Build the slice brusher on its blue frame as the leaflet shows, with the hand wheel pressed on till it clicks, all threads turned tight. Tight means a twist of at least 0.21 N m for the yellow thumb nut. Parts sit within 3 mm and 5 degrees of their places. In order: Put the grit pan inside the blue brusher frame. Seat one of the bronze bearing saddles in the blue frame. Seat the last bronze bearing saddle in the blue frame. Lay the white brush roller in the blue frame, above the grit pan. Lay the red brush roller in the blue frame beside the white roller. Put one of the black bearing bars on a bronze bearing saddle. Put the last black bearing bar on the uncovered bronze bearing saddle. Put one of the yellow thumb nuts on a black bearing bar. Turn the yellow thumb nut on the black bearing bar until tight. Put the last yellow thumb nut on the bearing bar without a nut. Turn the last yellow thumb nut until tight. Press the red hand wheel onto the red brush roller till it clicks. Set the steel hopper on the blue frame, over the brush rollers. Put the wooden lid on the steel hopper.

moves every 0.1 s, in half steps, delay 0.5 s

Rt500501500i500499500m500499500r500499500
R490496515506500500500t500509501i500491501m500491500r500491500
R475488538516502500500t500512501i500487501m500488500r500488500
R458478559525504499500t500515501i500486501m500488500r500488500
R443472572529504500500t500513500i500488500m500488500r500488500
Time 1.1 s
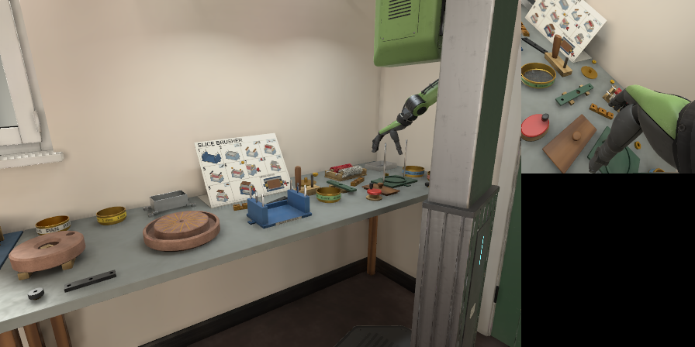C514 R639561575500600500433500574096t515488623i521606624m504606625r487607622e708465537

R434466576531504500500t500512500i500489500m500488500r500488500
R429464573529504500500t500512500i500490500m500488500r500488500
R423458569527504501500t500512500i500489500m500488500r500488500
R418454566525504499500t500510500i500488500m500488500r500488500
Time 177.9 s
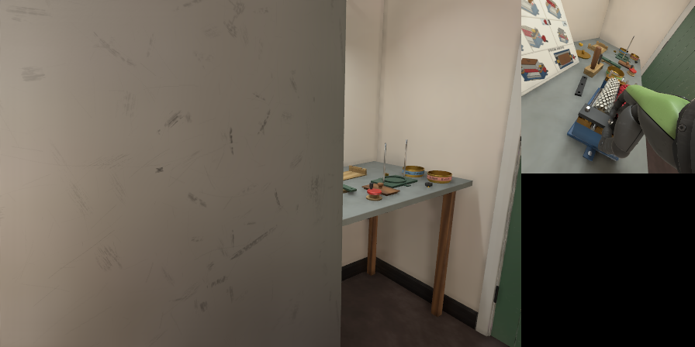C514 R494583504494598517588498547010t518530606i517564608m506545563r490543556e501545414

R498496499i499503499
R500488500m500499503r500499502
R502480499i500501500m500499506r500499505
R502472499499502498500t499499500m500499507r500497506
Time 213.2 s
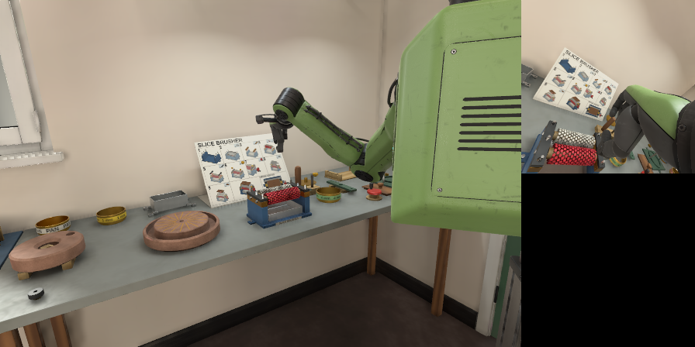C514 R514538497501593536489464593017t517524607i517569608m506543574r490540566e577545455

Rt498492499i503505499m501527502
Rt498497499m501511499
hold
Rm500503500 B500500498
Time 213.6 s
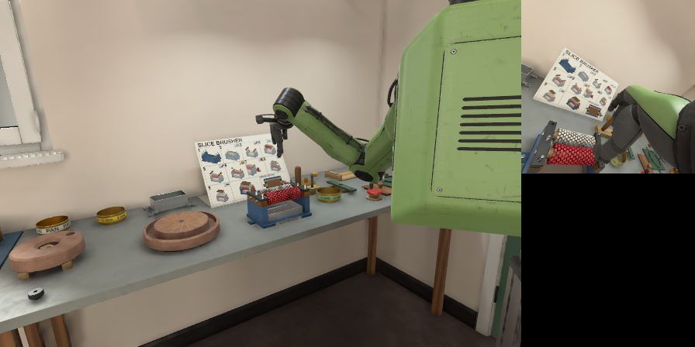C514 R514538497501593536489464593066t517501624i519598625m505565617r490540566e577545455

B500500492
B500500482
B500500471
R502500501 B500500462
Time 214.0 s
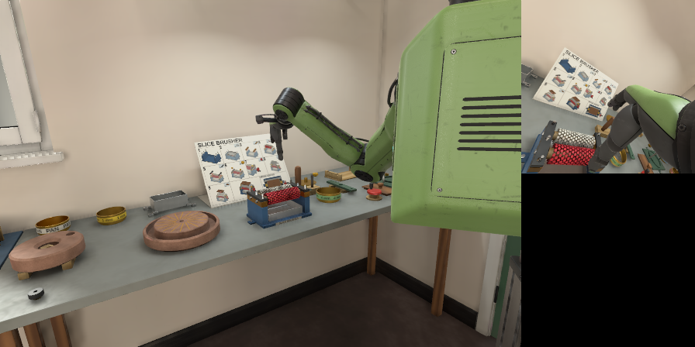C514 R514538497501593536489464593096t516488623i523604625m506605625r490540566e577545455

B500500454
R502500499 B500500446
B500500439
R502498499 B500500433
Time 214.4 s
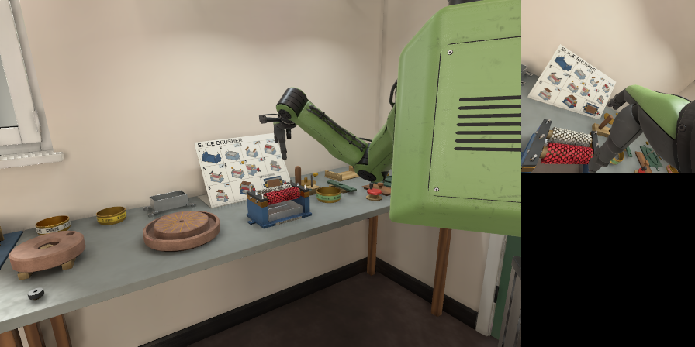C514 R519538499502593536492464593096t515488623i523604625m506606625r490540566e579545455

B500500427
B500500422
B500500418
R502500499500500500500 B500500416
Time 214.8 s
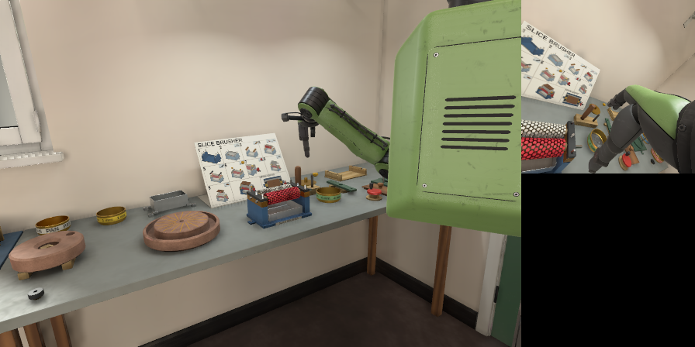C514 R546538506508593536507464593096t515488623i523604625m506607625r490540566e599545453

B501500415
B501500414
B500500414
B500500416
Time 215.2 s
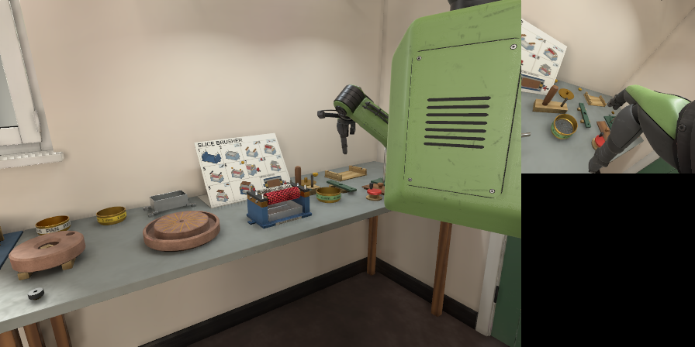C514 R584538508516593533527464589096t515488623i523604625m506607625r490540566e624545445

B500500420
B500500425
B500500430
B500500436
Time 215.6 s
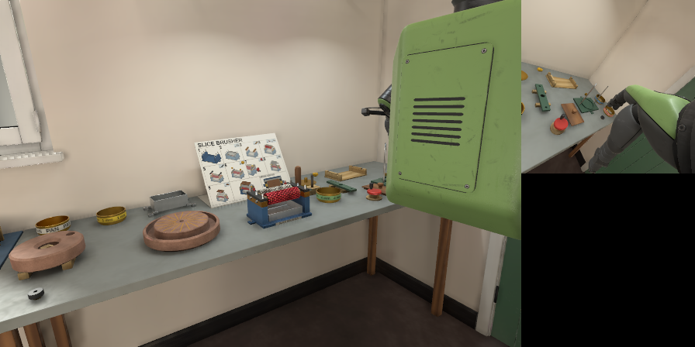C514 R625538502524593528548464580096t515488623i523604625m506607625r490540566e649545430

B500500442
R498500501 B500500450
B501500459
B501500468
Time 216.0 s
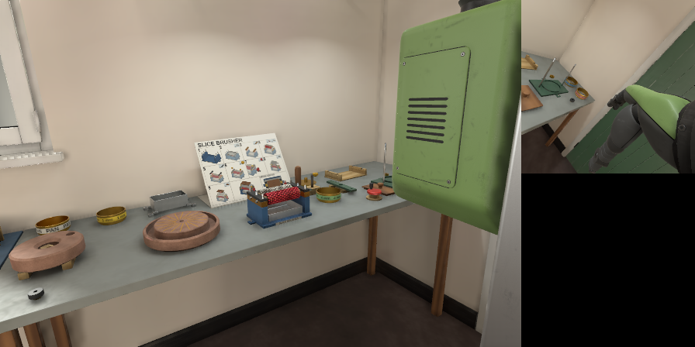C514 R656538489529593523563464569096t515488623i523604625m506607625r490540566e663545416

R498498501 B500500477
B500500486
R498498501 B501500495
R498500501500500500500 B507500500
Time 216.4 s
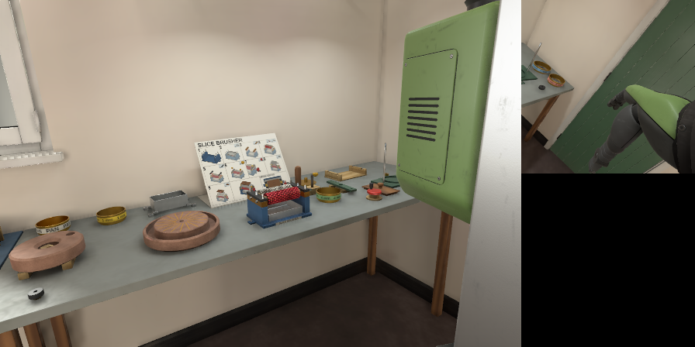C514 R679538474532593518573464558096t515488623i523604625m506607625r490540566e675545400

B516500501
B527500500
B537500499
B546500499
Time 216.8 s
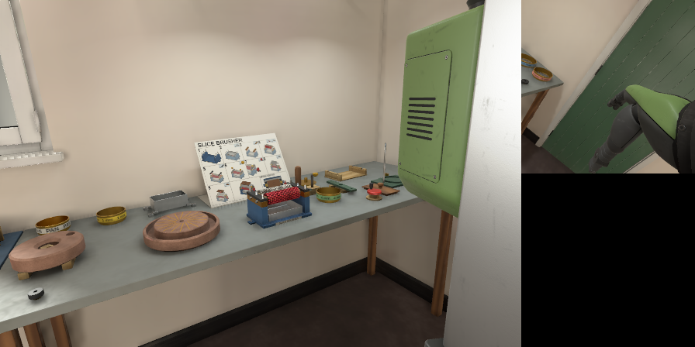C514 R686538468533593516576464553096t515488623i523604625m506607625r490540566e679545393

B553500499
B559500499
B564500499
B569500499
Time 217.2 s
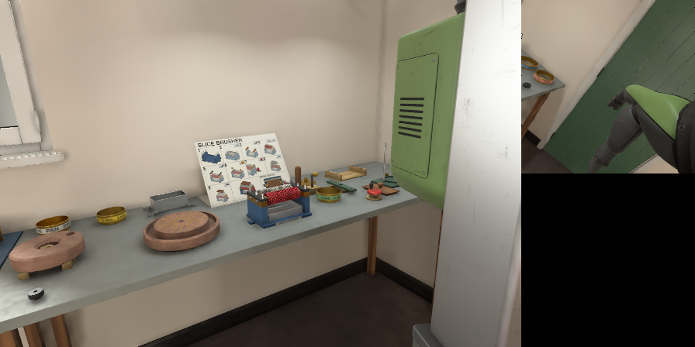C514 R685538475533593517576464554096t515488623i523604625m506606625r490540566e679545399

B572500499
B573500499
B572500499
B570500500
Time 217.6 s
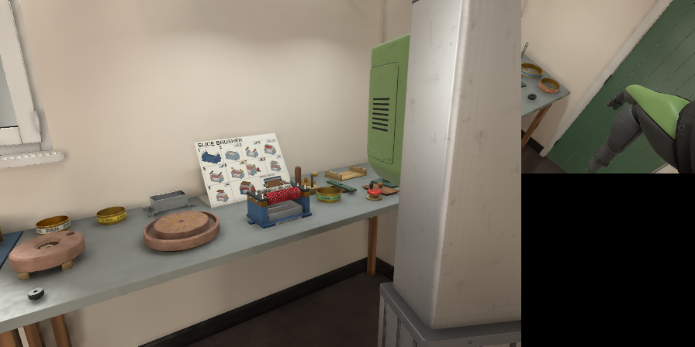C514 R684538498533593516576464554096t515488623i523604625m506606625r490540566e677545420

B567500500
B563500500
B557500500
B550500500
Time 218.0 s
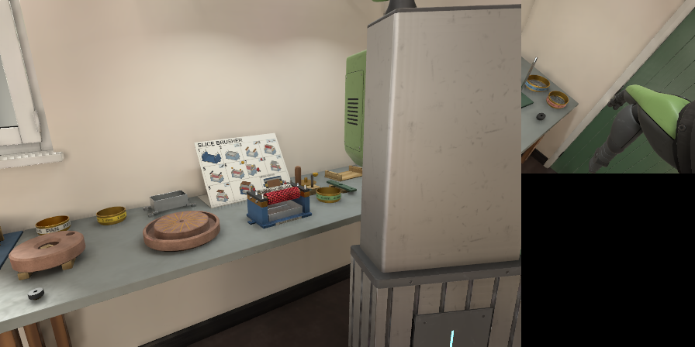C514 R682538528533593516576464553096t515488623i523604625m506606625r490540566e675545449

B542500500
B533500500
B523500500
B512500500
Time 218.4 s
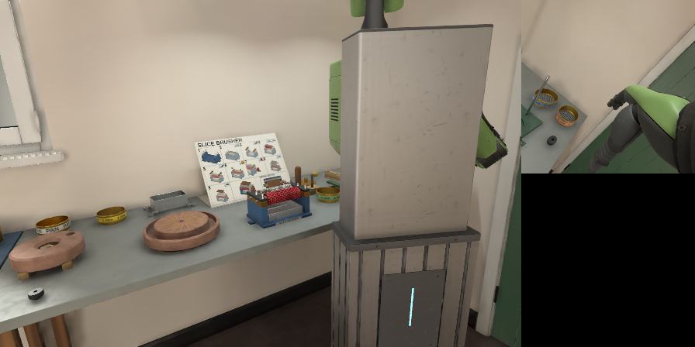C514 R679538558533593516576464553096t515488623i523604625m506606625r490540566e672545483

B504500502
B500500511
B500500524
R497500503 B500500539
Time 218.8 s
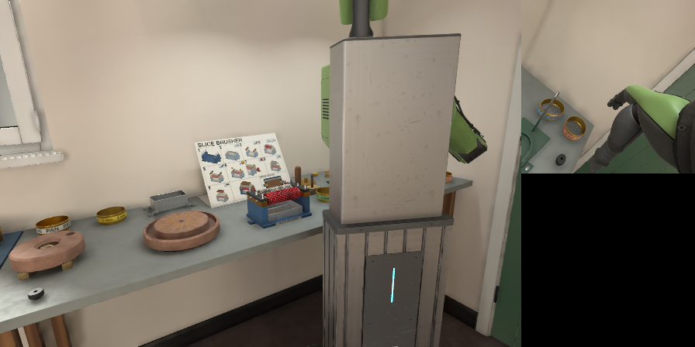C514 R678538571533593516576464553096t515488623i523604625m506606625r490540566e671545495

B500500550
R497500503 B500500560
R498498499500500500500 B500500568
B500500575
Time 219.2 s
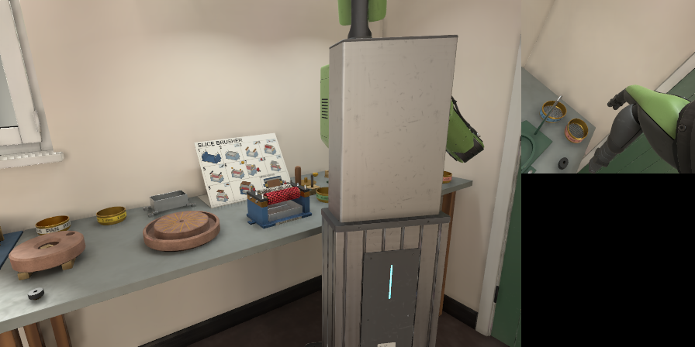C514 R675538575532593517575464555096t515488623i523604625m506606625r490540566e670545501

B500500579
B500500581
R498500501 B500500580
B500500578
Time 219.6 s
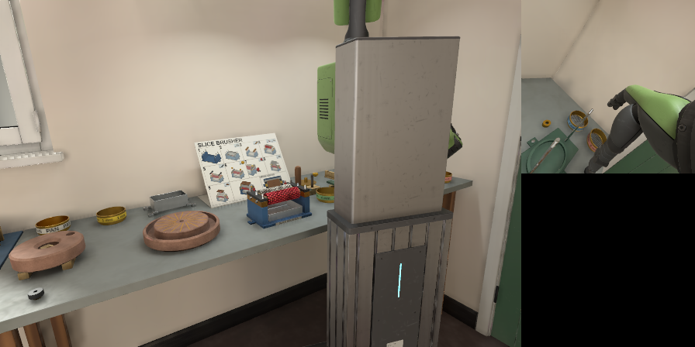C514 R655538589529593521567464565096t515488623i523604625m506606625r490540566e662545512

B500500572
B500500565
B500500555
B500500544
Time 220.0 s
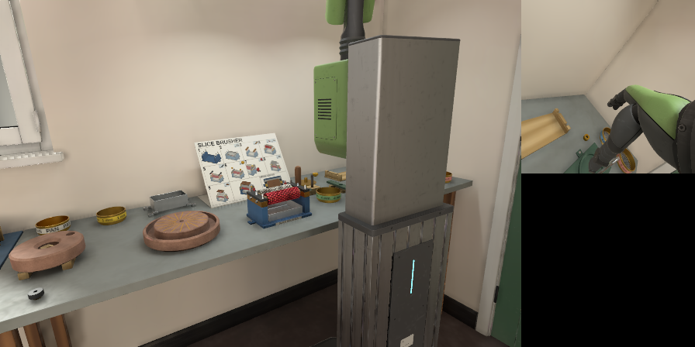C514 R620538605524593527550464579096t515488623i523604625m506606625r490540566e645546531

R502500499 B500500532
B500500519
R502500499
hold
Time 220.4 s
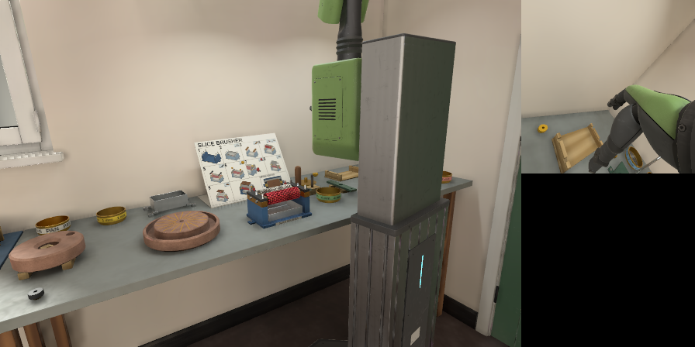C514 R586538613518593531533464587096t515488623i523604625m506606625r490540566e625546546

R502498499
hold
hold
hold
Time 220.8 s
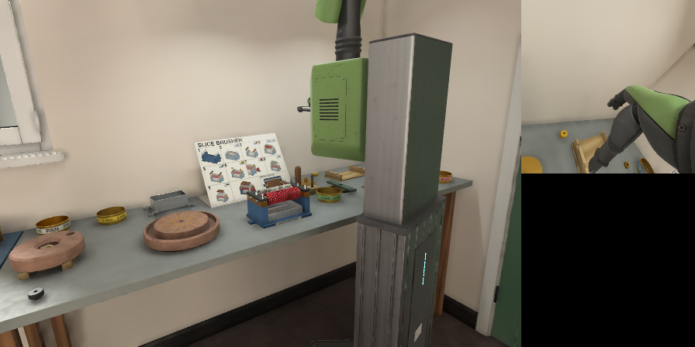C514 R573538614515593533526464590096t515488623i523604625m506606625r490540566e614545551

R499512527496502501500t500511502i501494501m500493500
R501528556493504504500t500516502i501489501m500488500
R500546577489506505500t500515501i500491500m500489500
R503556586487506506500t500510500m500488500
R505566586485504506500t500509500i500494499m500488500
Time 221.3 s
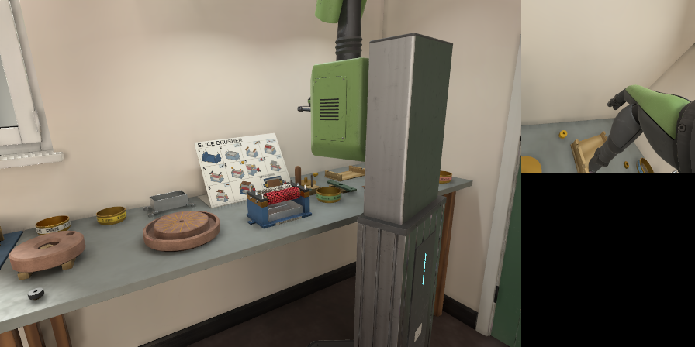C514 R573538614515593533526464590096t515488623i523604625m506606625r490540566e614545551

R506574581485504506500t500511500i500491500m500488500
R503582574485502506500i500490500m500489500
R504588567485502506500t500502500i500490500m500495500
R501596556485500506500t500501500i500497500m500496500
